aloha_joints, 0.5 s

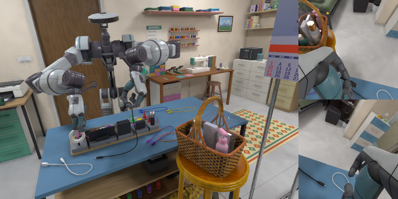R joints 82 33 -63 88 42 -76 48, 855 -121 170, -2 1 -100, 100 1 -2, 9, tips 24 37 133, 26 79 135, 9 55 93. L joints 107 36 -88 82 76 -70 106, 881 98 276, 2 -60 -80, -66 -61 44, 0, tips 24 -47 133, 28 -68 136, 9 -55 85. Torso joints 518. Base. Camera 1617 83 576, -92 16 -35, 19 98 -4
[1.863, 0.626, -1.539, 1.426, 1.325, -1.217, 1.843, 0.00, 0.024, -0.047, 0.133, 0.028, -0.068, 0.136, 0.009, -0.055, 0.085, 1.430, 0.580, -1.104, 1.542, 0.730, -1.324, 0.845, 0.08, 0.024, 0.037, 0.133, 0.026, 0.079, 0.135, 0.009, 0.055, 0.093, 0.518, 0.000, 0.000, 0.000]

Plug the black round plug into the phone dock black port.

[1.863, 0.627, -1.539, 1.427, 1.326, -1.216, 1.843, 0.00, 0.024, -0.051, 0.131, 0.028, -0.064, 0.134, 0.009, -0.055, 0.084, 1.333, 0.479, -1.166, 1.410, 0.600, -1.186, 0.899, 0.08, 0.024, 0.037, 0.133, 0.026, 0.078, 0.135, 0.009, 0.054, 0.092, 0.518, 0.000, 0.000, 0.000]
